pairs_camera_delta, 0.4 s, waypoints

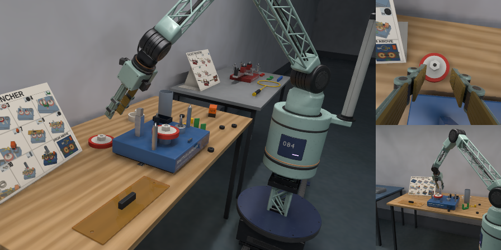R -296 -60 1223, -54 65 53, 47 -29 83, 55. Base. Camera 570, 9 -93 -36

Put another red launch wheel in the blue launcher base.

position x=-62 y=+69 z=+46 rotation rx=-2.8 ry=+0.6 rz=-3.4 | base forward=+0 left=+0 turn_left=+0.0
